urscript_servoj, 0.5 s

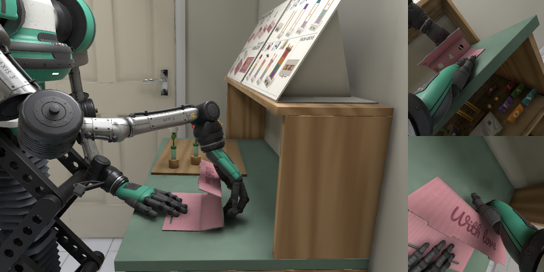R joints 43 16 -53 77 20 -86 37, 506 -90 795, -33 -22 -92, 94 2 -34, 0, tips 64 96 80, 21 77 126, 2 95 122, -12 92 121, -32 88 110. L joints 1 16 -61 91 -59 -41 80, 344 -63 707, 41 -14 -90, -85 29 -43, 28, tips 56 -104 74, 27 -142 98, 4 -153 103, -18 -144 99, -39 -123 85. Torso joints 314. Base. Camera 503 -777 1136, -4 97 -24, 100 4 1
servoj([0.7446, 0.2753, -0.9273, 1.3383, 0.3553, -1.4928, 0.6420]) # right
rq_move(255) # right
set_thumb([0.064, 0.096, 0.080]) # right
set_index([0.021, 0.077, 0.126]) # right
set_middle([0.002, 0.095, 0.122]) # right
set_ring([-0.012, 0.092, 0.121]) # right
set_little([-0.032, 0.088, 0.110]) # right
servoj([0.0088, 0.2840, -1.0641, 1.5915, -1.0351, -0.7127, 1.4022]) # left
rq_move(180) # left
set_thumb([0.056, -0.104, 0.074]) # left
set_index([0.027, -0.142, 0.098]) # left
set_middle([0.004, -0.153, 0.103]) # left
set_ring([-0.018, -0.144, 0.099]) # left
set_little([-0.039, -0.123, 0.085]) # left
set_torso([0.314])
set_base([0.000, 0.000, 0.0000])

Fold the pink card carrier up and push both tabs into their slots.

servoj([0.7002, 0.3232, -0.8773, 1.4389, 0.4026, -1.5095, 0.6686]) # right
set_index([0.021, 0.064, 0.125]) # right
set_middle([0.002, 0.095, 0.123]) # right
set_little([-0.032, 0.091, 0.108]) # right
servoj([0.0210, 0.2785, -1.0594, 1.5759, -0.9297, -0.7145, 1.3298]) # left
rq_move(220) # left
set_index([0.027, -0.136, 0.105]) # left
set_middle([0.004, -0.143, 0.112]) # left
set_ring([-0.018, -0.140, 0.102]) # left
set_little([-0.040, -0.122, 0.086]) # left
set_base([0.000, 0.000, -0.0004])
